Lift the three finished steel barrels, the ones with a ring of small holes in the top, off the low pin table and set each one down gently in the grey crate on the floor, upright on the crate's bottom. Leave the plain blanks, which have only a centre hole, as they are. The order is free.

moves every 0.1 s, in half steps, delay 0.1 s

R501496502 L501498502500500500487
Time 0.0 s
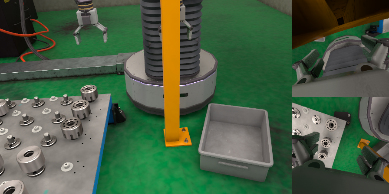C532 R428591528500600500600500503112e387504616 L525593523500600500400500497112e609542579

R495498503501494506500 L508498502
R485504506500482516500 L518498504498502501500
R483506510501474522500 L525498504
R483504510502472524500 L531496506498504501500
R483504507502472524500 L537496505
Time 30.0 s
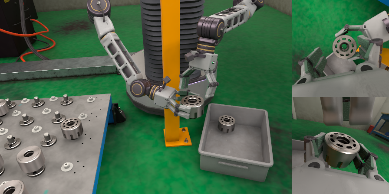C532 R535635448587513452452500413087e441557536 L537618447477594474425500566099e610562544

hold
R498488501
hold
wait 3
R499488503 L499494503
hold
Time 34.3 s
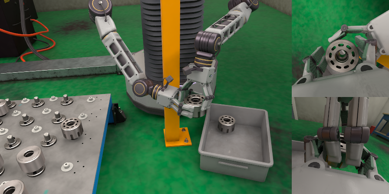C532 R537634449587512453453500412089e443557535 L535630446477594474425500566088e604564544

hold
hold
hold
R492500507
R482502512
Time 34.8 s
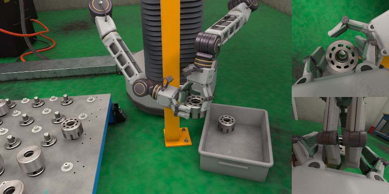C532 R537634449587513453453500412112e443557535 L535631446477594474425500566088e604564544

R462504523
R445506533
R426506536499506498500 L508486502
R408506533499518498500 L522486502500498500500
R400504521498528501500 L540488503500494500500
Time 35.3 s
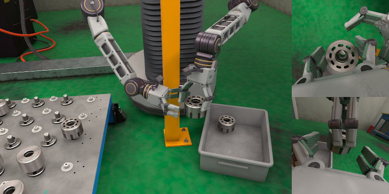C532 R525637455586513451451500413112e432557539 L535631446477594474425500566087e604564544

R397500512498534501500 L559482508501492497500
R399496503499536498500 L575488516501488497500
R404494501499536498500 L588498522500484500500
R410496499500538500500 L595512532502482499500
R416496501500538500500 L596512533502480499500
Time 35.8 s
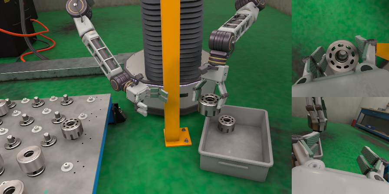C532 R497637457567513427427500432112e413560556 L552632449480594472419500558087e616566551

R421496502499538498500 L589512537500476500500
R421496502497538499500 L591516541500474500500
R422496504498538501500 L588520547502476499500
R423496506500538500500 L588522547502474499500
R426498507499538498500 L581524551502474499500
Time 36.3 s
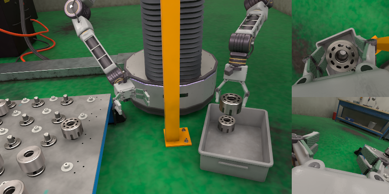C532 R475637457538513408408500462112e407564572 L577639459486594468408500539087e631568566

R424500508497538499500 L577526553502476499500e538496548
R426502511498538501500 L575530557502476499500e535494547
R427500513500538500500 L571534559502476499500e531496547
R425502514499538498500 L565540560502478499500e522498545
R422506516497540499500 L559544561502480499500e517500543
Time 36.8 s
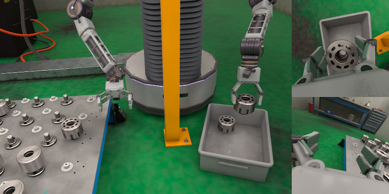C532 R454638460504513401400499496112e407567582 L598651473494594466401499516087e642568581

R421508519498538501500 L544546555502484499500e508504535
R416510521500538500500 L532546549502486499500e499508523
R411514522500538500500 L517538534502490499500e492508511
R411522524500538500500 L505526522502494499500e490508503
R413530525498536501500 L501510511e495506498
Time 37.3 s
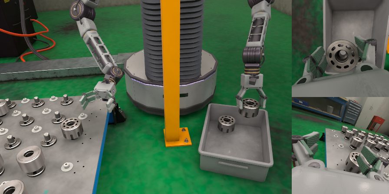C532 R431641465470513406405499531112e409570587 L609667486499594465400500501087e643569591

R422536520497530499500 Le498504497
R442536511499522498500
R465530503500514500500
R484520500500508500500
R496508500
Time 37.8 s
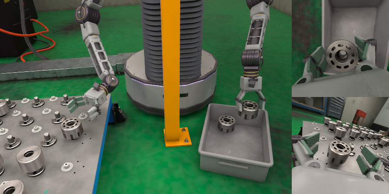C532 R413651469448512415415499552112e415574586 L609670487500594465400500500087e642570591

hold
hold
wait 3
R500498500 L500486500
hold
R500498500
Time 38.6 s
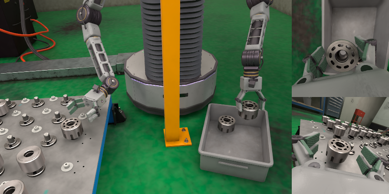C532 R412652469447513416415499553112e416575585 L609670487500594465400500500087e642570591

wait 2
R491510491 L499506503
R482524480 L499528503
R479532475 L499552503
R481532474 L500564500
R483528477 L499574503
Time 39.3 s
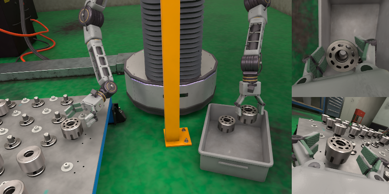C532 R409657465447512416415500553112e421576579 L609678487500594465400500500087e638573589

R488522482 L500572504
R489516488 L502560503
R492510490 L499544503
R497504495 L498526501
L499512503
